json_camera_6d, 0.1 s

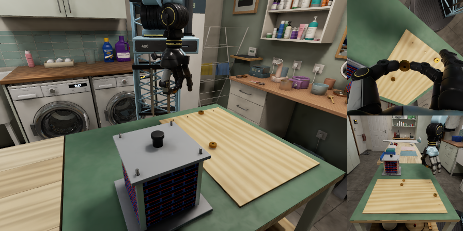R -1 -99 765, -1 90 44, 52 -37 77, 22, tips 0 -25 157, 30 95 176, 0 20 160, -30 95 176. Base. Camera 413, 1 -90 -44
{"arm": {"position": [-0.001, -0.099, 0.765], "rotation": [-0.853, -0.241, 0.463, 0.522, -0.371, 0.768], "gripper": 0.022, "thumb": [0.000, -0.025, 0.157], "index": [0.030, 0.095, 0.176], "middle": [0.000, 0.020, 0.160], "ring": [-0.030, 0.095, 0.176]}, "base": [0.000, 0.000, 0.000]}

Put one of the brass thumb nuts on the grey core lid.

{"arm": {"position": [-0.001, -0.111, 0.735], "rotation": [-0.924, -0.177, 0.339, 0.382, -0.410, 0.828], "gripper": 0.008, "thumb": [0.000, -0.021, 0.155], "index": [0.030, 0.095, 0.176], "middle": [0.000, 0.012, 0.156], "ring": [-0.030, 0.095, 0.176]}, "base": [0.000, 0.000, 0.000]}
